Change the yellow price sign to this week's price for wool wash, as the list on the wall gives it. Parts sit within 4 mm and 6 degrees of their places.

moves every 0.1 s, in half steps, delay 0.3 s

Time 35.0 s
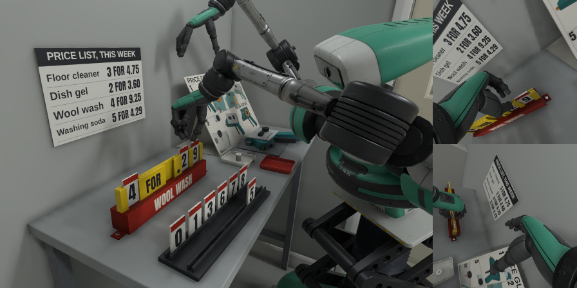C520 R487508473500600500405500470096t515488623i521606624m504606625r487607622l472604602e563510523 L483559426492600500589507455015t515468624i523438626m506438625r490460565l479461558e551525342

hold
hold
hold
L500512498
L500524498t500498500i500504500m500502500
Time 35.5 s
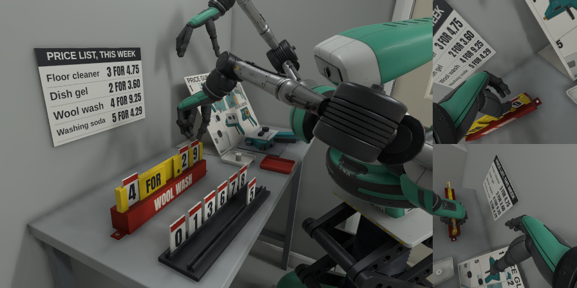C520 R487508473500600500405500470096t515488623i521606624m504606625r487607622l472604602e563510523 L485560432494600502588506454015t515468624i523438626m506438625r490460566l479461559e550525344

L500526500t500495500i500506500m500505500e500504496
L500518500i500506499
L502510500500500502500t500496500i500507499m500505500
Lt500496500i500506500m500505500
Lt500496500m500505500
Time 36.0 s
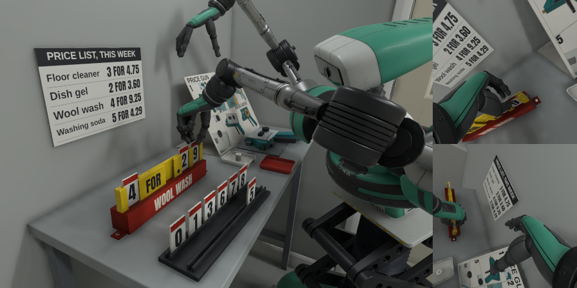C520 R487508473500600500405500470096t515488623i521606624m504606625r487607622l472604602e563510523 L485564431494600502588506454008t515465624i524442626m506441625r490460566l479461559e550526344

Lt501500500i500501500m500503500
Lt501495498i499503498m500502499
Lt501489496i498505497m500503497r500500497l500499498
Lt501485494i498507496m500505496l501500497
L500494502t501486495i498507497l501499497
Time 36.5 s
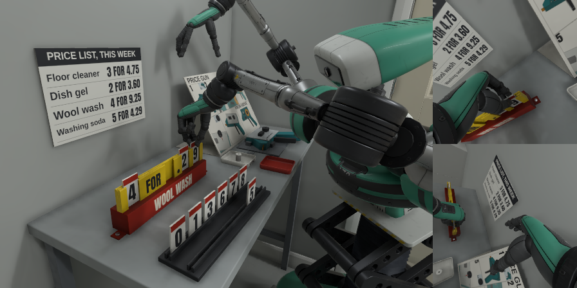C520 R487508473500600500405500470096t515488623i521606624m504606625r487607622l472604602e563510523 L485565431493600502588507454002t515463625i524447626m506446626r490460566l479461559e550526343

L500484502i499508497m499506497r500500497l501499497
L502470500
L502454500r500500497l500500498
L502440500r500499497l500500498
L500432500
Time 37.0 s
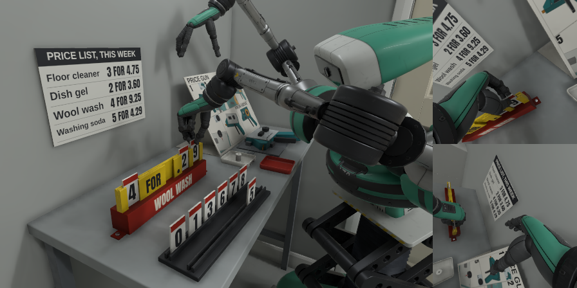C520 R487508473500600500405500470096t515488623i521606624m504606625r487607622l472604602e563510523 L485564432493600502588507454000t515461624i524447625m506446625r490460562l479460555e550526344

L498436494r500499497l500499498e509476511
L493446487e508482505
L483462467e507490491
L471478444r500499499l500499499
L460490421
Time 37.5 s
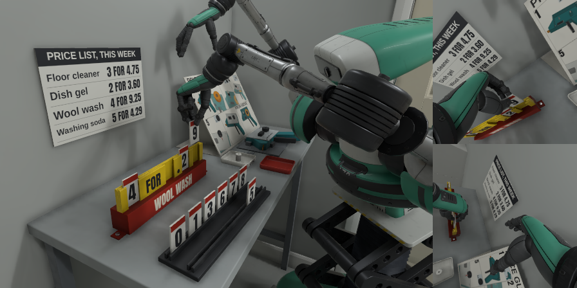C520 R488508473500600500405500470096t515488623i521606624m504606625r487607622l472604602e563510523 L485549431493600502588507454000t515461624i524448625m506446625r490459558l479460553e552522346

L455500411500500498500
L453504413r500499499
L460506425
L472514446
L483526467e503510482
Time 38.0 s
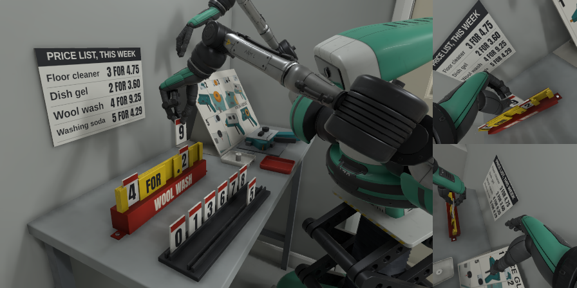C520 R488508473500600500405500470096t515488623i521606624m504606625r487607622l472604602e563511523 L476545414494600502589506454000t515461624i524448625m506446625r490458557l478458551e553523340

L491528485
L498516494
hold
hold
hold
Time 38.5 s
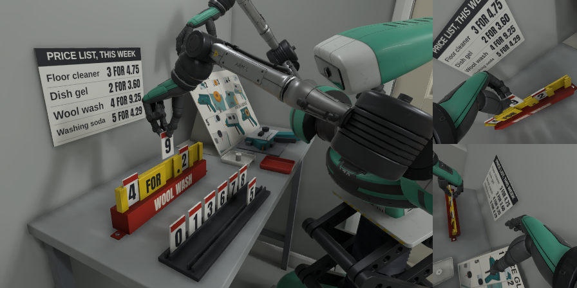C520 R488508473500600500405500470096t515488623i521606624m504606625r487607622l472604602e563510523 L471550404494600502588506454000t515461624i524448625m506446625r490457556l478458551e553527334

L500500500500498500500
L500506500500492502500
L502510500500490504500
L502510500
L500510500
L500512500500498500500
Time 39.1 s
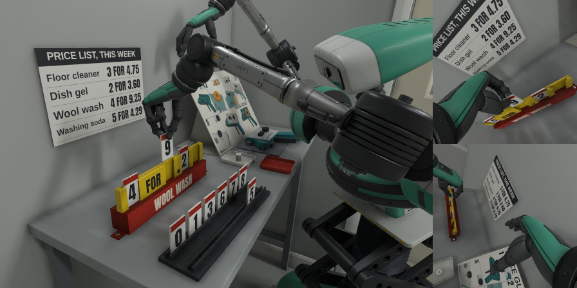C520 R487508473500600500405500470096t515488623i521606624m504606625r487607622l472604602e563510523 L471551404493600502590507457000t515461624i524448625m506446625r490457556l478458551e553527334

L500510500
L502504500
hold
hold
hold
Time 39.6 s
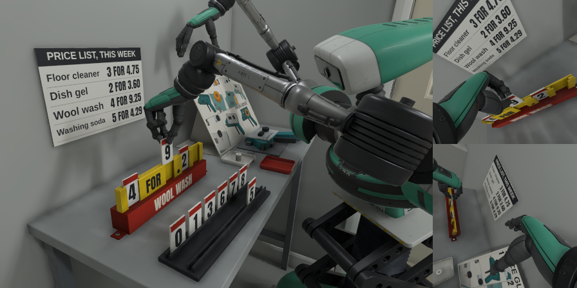C520 R487508473500600500405500470096t515488623i521606624m504606625r487607622l472604602e563511523 L470554404492600502591508459000t515461624i524448625m506446625r490457556l478458551e554527332

L500516500
L500534500498502500500
L500548500
L500546500
L500536500
L502524500t502490497i498506498m500504498
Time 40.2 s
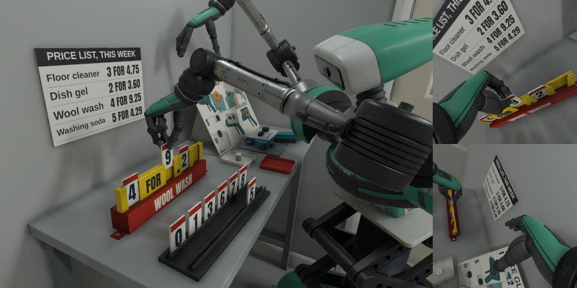C520 R488508473500600500405500470096t515488623i521606624m504606625r487607622l472604602e563510523 L471558404492600501591508458000t515461624i524448625m506446625r490457556l478458551e553529332

L500510500t501497499i499502499m500501499
L500504500t500501500i500499500m500499500
L500502500t500501500i500498500m500499500
Lt500502500i500498500m500498500
Lt500502500i500498500m500498500
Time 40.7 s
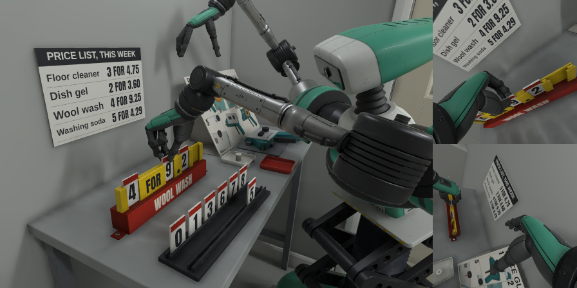C520 R488508473500600500405500470096t515488623i521606624m504606625r487607622l472604602e563511523 L471565404492600501591508458001t515462624i524447625m506445625r490457556l478458551e553533330

Lt500505500i500494500m500495500r500501501l500501501
Li500493500m500495500r500503503l500502504
Lr500502506l500501503
L502496500r500501504l501501506
L502484500r500500503e502490502
L504472500r500500502l501501504e504482504
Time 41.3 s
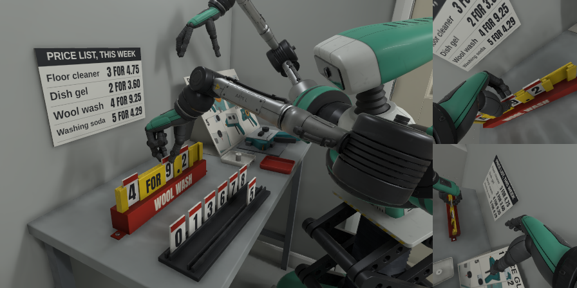C520 R487508473500600500405500470096t515488623i521606624m504606625r487607622l472604602e563510523 L471566404492600501590508458011t515467624i524441625m506440625r490459557l478459552e553533330

L518468497r500500502l500500502
L540470493500502500500r500500502
L571482484502504498500r500500502l500500501
L597490478502506498500r500500502
L612498475500508498500r500500502e551494430
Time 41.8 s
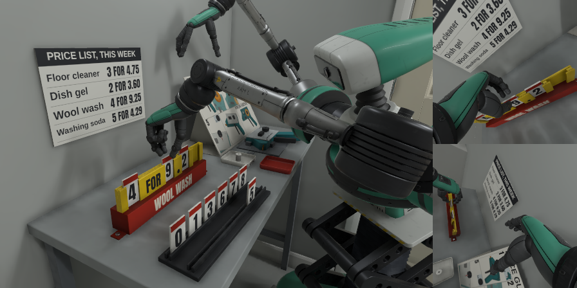C520 R487508473500600500405500470096t515488623i521606624m504606625r487607622l472604602e563510523 L472561403492600501590508458015t515468624i524438625m506439625r490460563l479461559e554530330

L619500477500508498500e559492433
L619502477500508498500e559498437
L617510477500508496500e558508441
L609520477500508496500e558508447
L597536480500506496500
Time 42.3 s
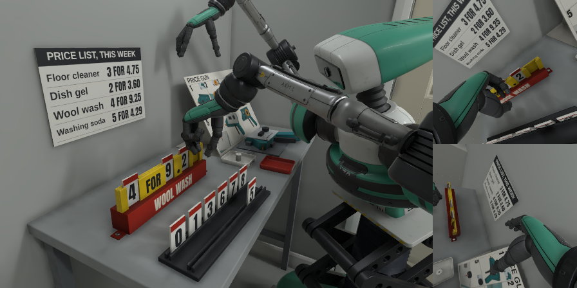C520 R488508473500600500405500470096t515488623i521606624m504606625r487607622l472604602e563510523 L495559399492600502588508454015t515468624i524438625m506439625r490460566l479461560e565528315

L567546487
L536548493
L514536497
L504518498
hold
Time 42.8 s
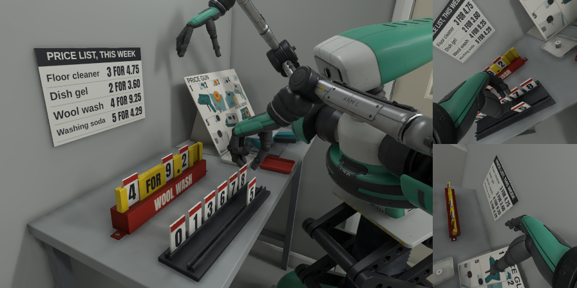C520 R488508473500600500405500470096t515488623i521606624m504606625r487607622l472604602e563511523 L520565394493600503586507449015t515468624i524438625m506439625r490460566l479461560e578532302

hold
hold
hold
hold
L500512500
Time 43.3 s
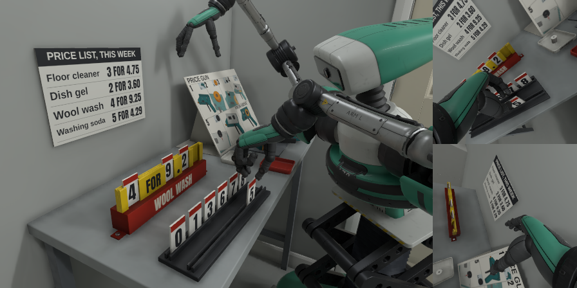C520 R488508473500600500405500470096t515488623i521606624m504606625r487607622l472604602e563511523 L522570393494600503586506449015t515468624i524438625m506439625r490460566l479461560e579534301

L500524500500498500500t500498500i499503500m500502500
L500526500t500496500i499505500m500504500
L500518500
L500510500t500496500i500505500m500504500
Lt500496500i500505500m500504500
Li500505500m500504500
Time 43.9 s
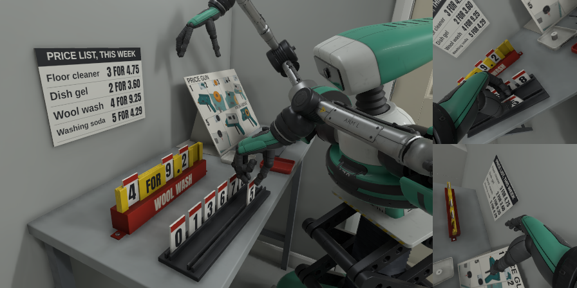C520 R487508473500600500405500470096t515488623i521606624m504606625r487607622l472604602e563511523 L522574393495600503586506450010t515466624i523441625m506441625r490460566l479461560e579535301

Lt500496500i500505500m500504500
Lt500501500i500501500m500505500
Lt501495498i499503499m500501499
Lt501489496i499505498m499503498r500500497l500500497
Lt502483494i499506497m499503497l501500497
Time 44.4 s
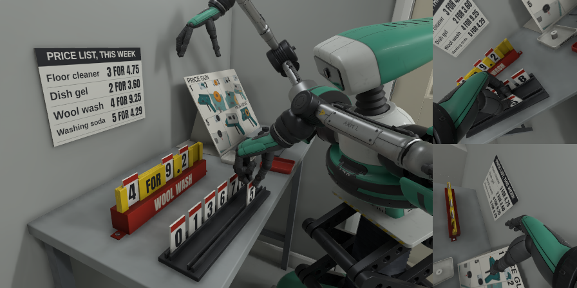C520 R488508473500600500405500470096t515488623i521606624m504606625r487607622l472604602e563511523 L522575393495600503586506450001t515463625i524447626m506446625r490460566l479461560e579536300

Lt501485495m499505497
Li498507497m500506497r500500497l501499497
L500500502
Lr500500497
L500500500r500500497l500500498
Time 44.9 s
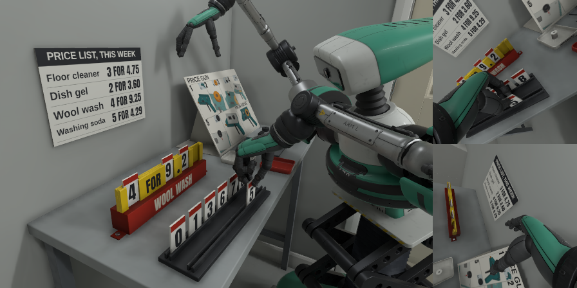C520 R487508473500600500405500470096t515488623i521606624m504606625r487607622l472604602e563511523 L522575393495600503586506450000t515461624i524447625m506446625r490460563l479461557e579536300

hold
Lr500499497l500500498
L500496500
L500490500
L500476500r499499499l500499499
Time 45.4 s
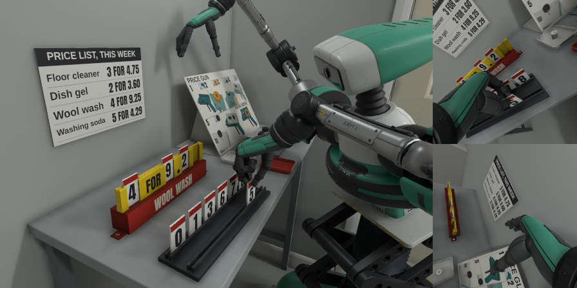C520 R488508473500600500405500470096t515488623i521606624m504606625r487607622l472604602e563511523 L522576393495600503586506450000t515461624i524447625m506446625r491460559l479460553e578536301

L502464500e504482502
L500442502e503472510
L496420506r500499499l500499499e497466514
L489404515500498500500e488460523
L476400526e475454538
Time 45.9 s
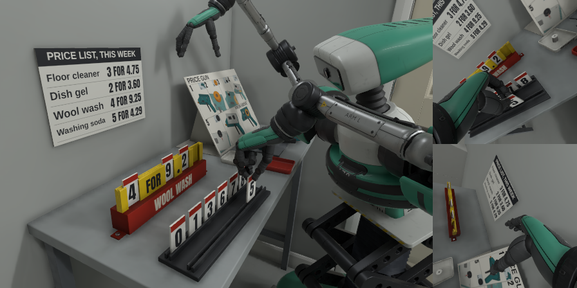C520 R487508473500600500405500470096t515488623i521606624m504606625r487607622l472604602e563511523 L522570393495600503586506450000t515461624i524447625m506446625r490459557l478459552e579534301

L459414543500498500500e460454553
L443440563e445462569
L430468576500498500500e440468579
L422486582502496502500
L418496585
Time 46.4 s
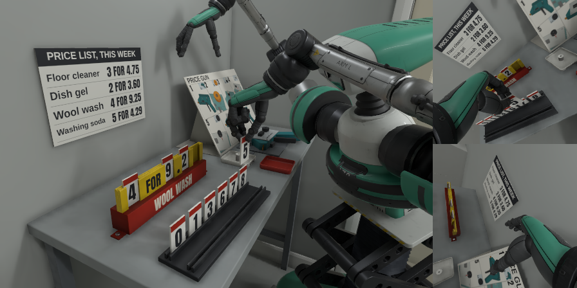C520 R488508473500600500405500470096t515488623i521606624m504606625r487607622l472604602e563511523 L515548400495600503587506451000t515461624i524447625m506446625r490458556l478458551e574524309

L419502587
L422504582500498502500
L428506576500496502500e465496593
L444514559
L465528537
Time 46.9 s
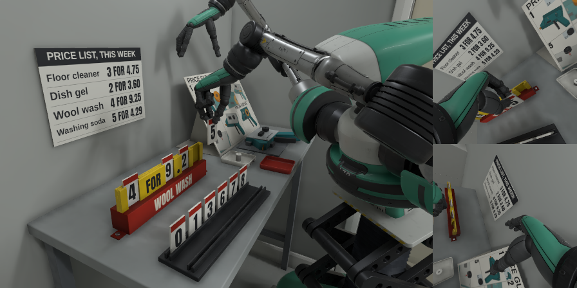C520 R487508473500600500405500470096t515488623i521606624m504606625r487607622l472604602e563510523 L496545421495600503588506452000t515461624i524447625m506446625r490458556l478458551e559519331

L483530515
hold
L498504500
hold
hold
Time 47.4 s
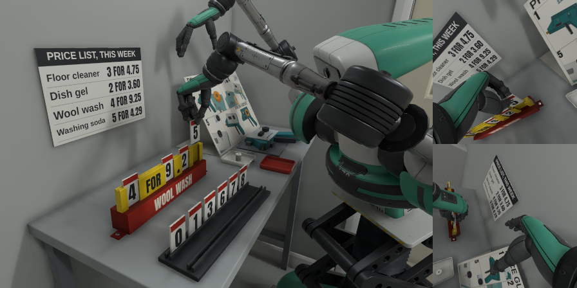C520 R487508473500600500405500470096t515488623i521606624m504606625r487607622l472604602e563511523 L485550432494600503588506454000t515461624i524447625m506446625r490458556l478458551e552520346

L502500500
L502504500500496502500
L502508498500492504500
L502510500500492504500t502487496m499507497r500499500
L502510500
L502512500
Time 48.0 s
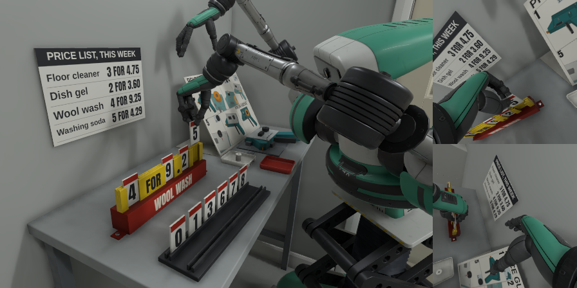C520 R487508473500600500405500470096t515488623i521606624m504606625r487607622l472604602e563511523 L485551432494600503589507455000t515461624i524447625m506446625r490458556l478458551e552521346

L500512500
L500508500
hold
hold
L500516498500500498500
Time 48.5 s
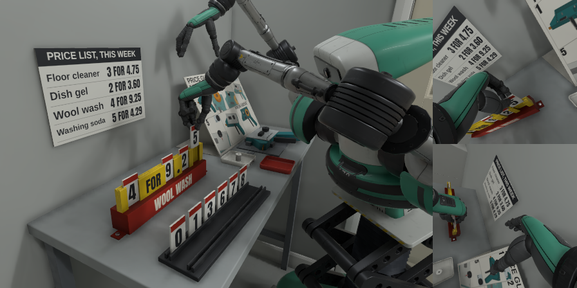C520 R487508473500600500405500470096t515488623i521606624m504606625r487607622l472604602e563511523 L486554432492600503590509458000t515461624i524447625m506446625r490457556l478458551e552521345

L500534498
L500546500
L500544500500498500500e496510496
L500536500e500506494
L502522500t501490497i499506498m500505498
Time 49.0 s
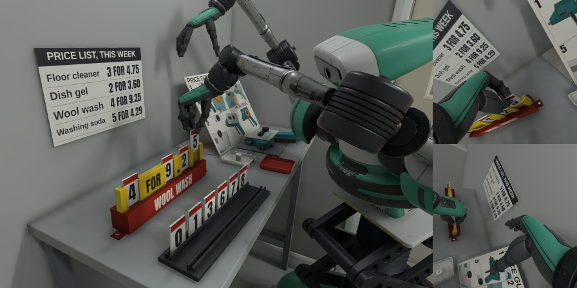C520 R488508473500600500405500470096t515488623i521606624m504606625r487607622l472604602e563511523 L485558431493600502590508458000t515461624i524447625m506446625r490457556l478458551e552523345

L502512500t500497499i500502499m500502499
L500506500t500501500i500499500m500499500
Lt500501500i500498500m500499500
Lt500502500i500498500m500498500
Lt500502500i500497500m500497500
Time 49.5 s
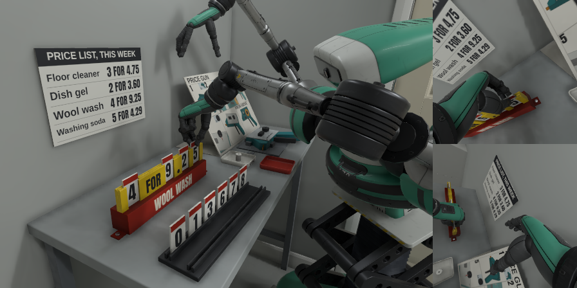C520 R487508473500600500405500470096t515488623i521606624m504606625r487607622l472604602e563511523 L485565431493600502591508458000t515461624i524447626m506446625r490457556l478458551e551525344

Lt500506500i500493500m500493500r500501501l500501501
Lm500492501r500500503
Lt500503500m500493501r500501504l501502505
Lm500498500r500500505l500501503
L500488500r500502505l501501506
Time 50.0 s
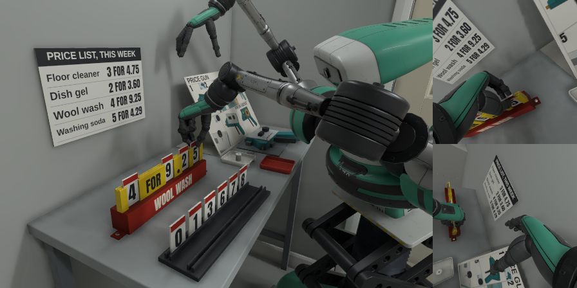C520 R487508473500600500405500470096t515488623i521606624m504606625r487607622l472604602e563511523 L485566431493600502591508458007t515465625i524443625m506443624r490457556l478458551e551525344

L502474500t500501500i500499500r500500503
L504452500t500507500i500493500m500494500l501501504
L508436497t500512500i500488500m500489500r500500502l500500502
L521420490t500516500i500484500m500484500e519468492
L536414479t500517500i500483500m500483500l500500501e525462484
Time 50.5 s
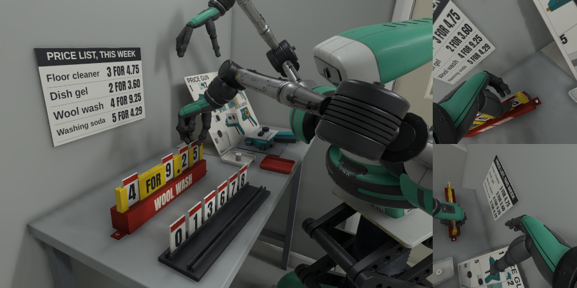C520 R487508473500600500405500470096t515488623i521606624m504606625r487607622l472604602e563511523 L485564431493600502591508458015t515468625i524438626m506437625r490459563l479460557e551524344

L552416472r500501501e532460471
L560428467
L556446471r500501501
L542460479
L523476488
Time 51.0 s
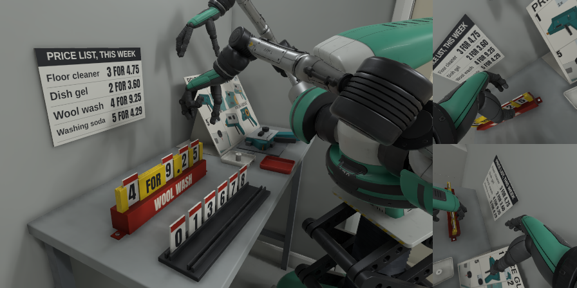C520 R488508473500600500405500469096t515488623i521606624m504606625r487607622l472604602e563511523 L492545428492600503591508458056t514488625i524418626m506417625r490459565l479461560e556516341

hold
hold
hold
hold
L502500500
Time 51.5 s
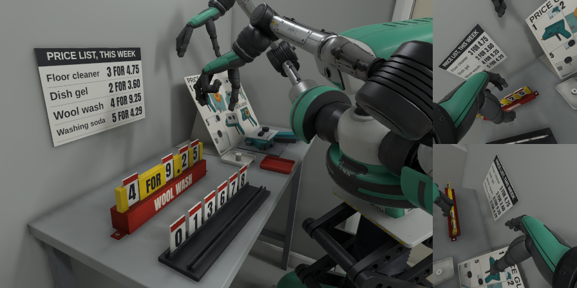C520 R488508473500600500405500470096t515488623i521606624m504606625r487607622l472604602e563511523 L501536423492600503591508458060t514491625i524416626m506416625r490460566l479461560e560513336

hold
hold
hold
hold
hold
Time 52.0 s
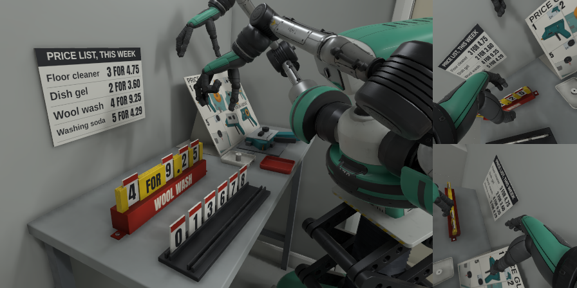C520 R488508473500600500405500470096t515488623i521606624m504606625r487607622l472604602e563511523 L501536423493600502591508458060t514491625i524416626m506416625r490460566l479461560e560513336

hold
hold
hold
